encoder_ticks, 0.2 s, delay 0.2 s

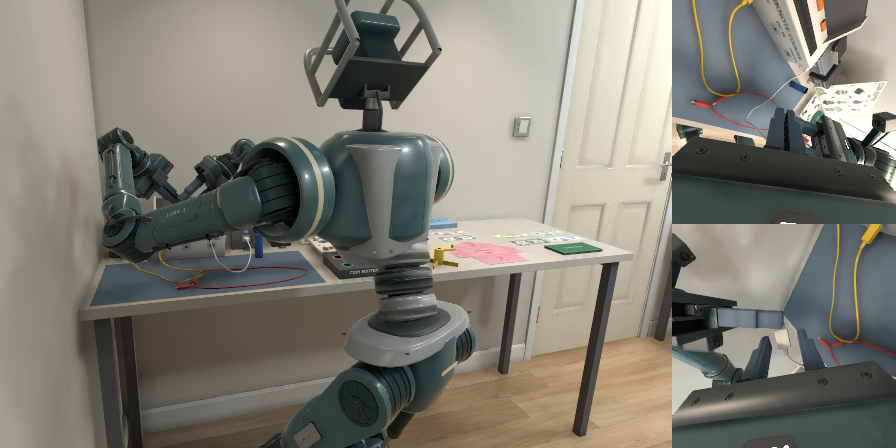R joints 75 13 -64 82 -95 59 -134, 535 119 212, 17 76 -62, 31 -64 -70, 37. L joints 64 28 -32 76 89 -97 43, 563 135 218, 5 -70 -71, 8 -71 70, 3. Torso joints 328. Base. Camera -529 733 460, 64 -73 -24, -75 -67 3
2899,2200,1317,2977,971,2724,526,37,2777,2372,1685,2908,3064,950,2534,3,328,0,0,2048

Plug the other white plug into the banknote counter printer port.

2900,2201,1317,2980,967,2723,535,0,2777,2371,1685,2908,3064,950,2534,0,328,0,0,2048
